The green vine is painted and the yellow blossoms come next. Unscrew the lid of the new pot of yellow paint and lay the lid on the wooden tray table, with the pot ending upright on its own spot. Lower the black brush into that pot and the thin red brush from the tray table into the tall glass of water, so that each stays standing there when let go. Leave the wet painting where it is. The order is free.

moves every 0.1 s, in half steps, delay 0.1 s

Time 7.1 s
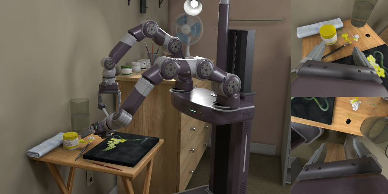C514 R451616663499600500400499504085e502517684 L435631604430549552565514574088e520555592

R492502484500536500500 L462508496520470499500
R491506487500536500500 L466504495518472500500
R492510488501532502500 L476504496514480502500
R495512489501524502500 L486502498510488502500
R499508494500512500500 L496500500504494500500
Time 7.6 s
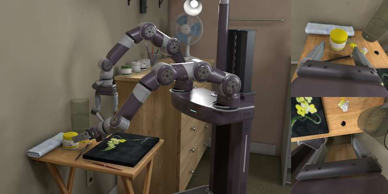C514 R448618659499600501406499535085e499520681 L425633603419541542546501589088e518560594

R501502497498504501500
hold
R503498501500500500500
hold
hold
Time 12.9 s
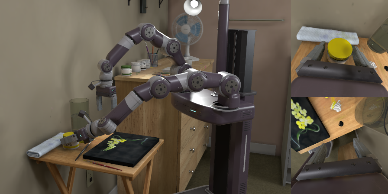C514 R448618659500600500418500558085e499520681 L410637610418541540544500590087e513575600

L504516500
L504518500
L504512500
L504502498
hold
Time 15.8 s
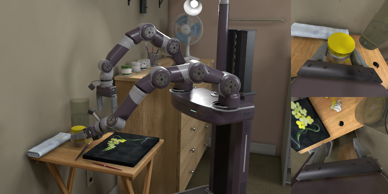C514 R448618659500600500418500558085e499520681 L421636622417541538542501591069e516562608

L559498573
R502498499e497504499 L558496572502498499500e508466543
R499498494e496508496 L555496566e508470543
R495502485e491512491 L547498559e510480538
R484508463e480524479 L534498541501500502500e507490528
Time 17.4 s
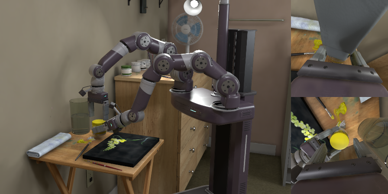C514 R440623643499600500419499558085e493531672 L438636643416540536540501592069e520552621

R504522500
R504522500
R502514499
R502504499
hold
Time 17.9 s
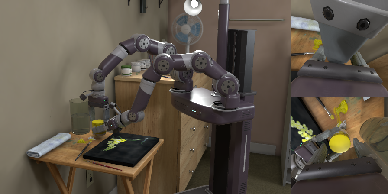C514 R440628643499600500419500558085e492533671 L438636643416540536540501592069e520552621

R503498501498500501460
R503498501500500500460
R504498500500500500460
R504498498500500500490
R504498498500500500490
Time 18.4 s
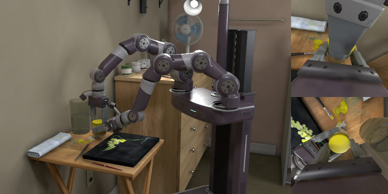C514 R440628643499600500419499558065e492533671 L438636643416540536540501592069e520552621

R504498498500500500490
hold
R504498500500492500500
R503498501500480500500
R504498500500462500500
R504498500502442499500
R504498500502420499500
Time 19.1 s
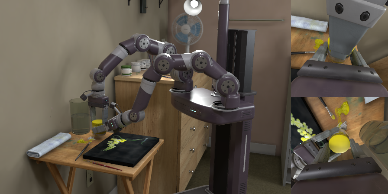C514 R440628643499600499411499546065e492533671 L438636642414540532535501594069e520552623

R503498501500402500500
R504496500500394500500
R504496500500392500500
R504498500500392500500
R504498500500392500500
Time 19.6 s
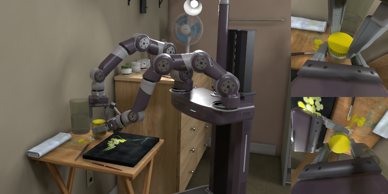C514 R440627643499600500409499459065e492533672 L439636643416540536540501592069e520552621

R504498498500390500500
R504496498500390500500
R504496500500388500500
R504496500500390500500
R504498500500390500500
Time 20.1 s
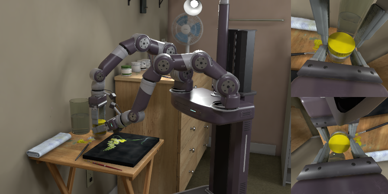C514 R440627643498600500488499401065e492533672 L439636643416540536540502592069e520552621

R504498500500390500500
R504496500500390500500
R504496500500390500500
R504496500500390500500
R504496500500390500500
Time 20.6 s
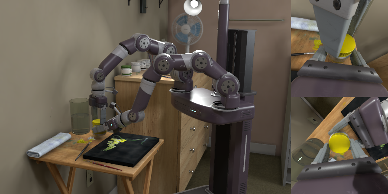C514 R440627643498600499578501438065e492532672 L439636643416540536540502592069e520552622

R504498500500390500500
R505498502500390500500
R505496502500390500500
R504496500502390499500
R504496500502390499500
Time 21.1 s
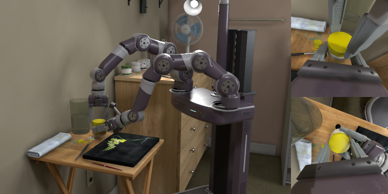C514 R440627643498600499594502534065e492532672 L438636643416540536540502592069e520552622

R503498501499390498500
R503496501499390498500
R503496501500394500500
R503496501500412500500
R503498501500438500500
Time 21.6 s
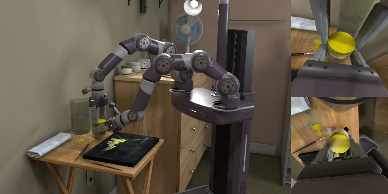C514 R440627643499600499522501597065e492532672 L438636643416540536540501592069e520552621

R503498501500466500500
hold
hold
R504498500500500500516 L502496499
L503494501
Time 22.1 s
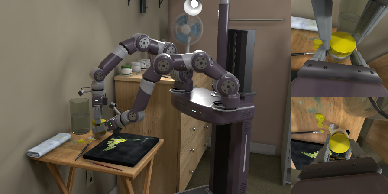C514 R440627643499600499501501600065e492532672 L438636643416540536540501592069e520552621

R504496500
R503490501
R505476506500502500500 L500498496
R512464514 L495498489
R525452537500506500500 L479496472
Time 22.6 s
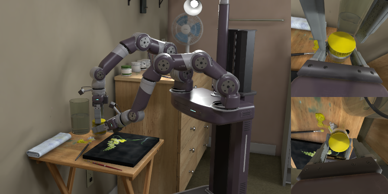C514 R441623644499600499501501600081e494529673 L438636642416540536540501592069e520552621

R537446557500512500500 L465498453500502500500
R546444573500514500500 L454498440
R550446578502514499500 L450498431498502501500
R546452571502512499500 L448498427498502501500
R538458559502510499500 L446498427500502500500
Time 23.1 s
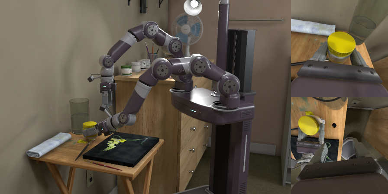C514 R452610661498600499512502599081e507513686 L426636628417541538542501591069e516559610

R526474539502508499500 L446498427500502500500
R512486519 L449500429500502500500
R504494507 L457506441
L470512457
L484514477
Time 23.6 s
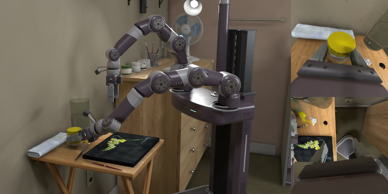C514 R456605668499600499517501599081e511510689 L412638611418541540544501590069e513574601

L496512491
L501506497
L502500499500500500516
L502488499497496495500
L504480500496490488500
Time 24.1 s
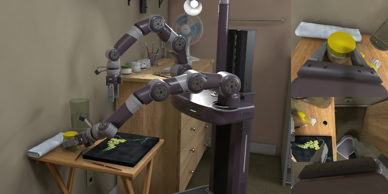C514 R456605668499600499517501599081e511510689 L411641609418542539543501590085e513576600

L505470502495484480500
L504464500495480476500
L504460500494478474500
L506460499491478473500
L506460499492478475500
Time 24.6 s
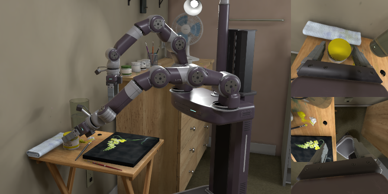C514 R456605668499600499517501599081e511510689 L411632609423559523528499596085e513559607

L505464497494480479500
L505476497495486485500
L505486497496492491500
hold
hold
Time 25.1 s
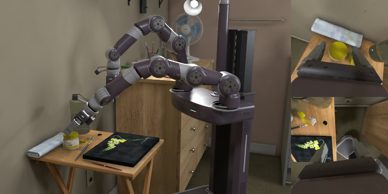C514 R456605668499600499517501599081e511510689 L412626608430570510515501599085e514553610

hold
hold
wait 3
L502504499
L498510501
L496516502
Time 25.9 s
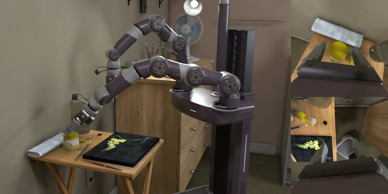C514 R456605668499600499517501599081e511510689 L412627608430571510515501599085e513555610

L498518501
L500512500
hold
hold
L502498499500500500460
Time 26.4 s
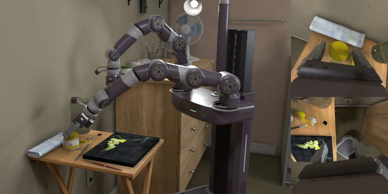C514 R456605668499600499517501599081e511510689 L411630609430571510515501599085e513557610

L502498499500500500460
L504498498500500500460
L504498500500500500490
L504498500501498502490
L503498501501500502490
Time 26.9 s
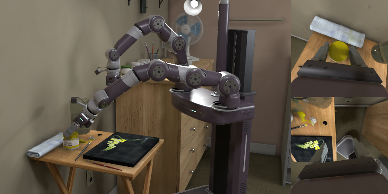C514 R456605668499600499517501599081e511510689 L411630608430570510514501599065e513557610

L502498499500500500500
hold
L502496499
L503492501
L503486501
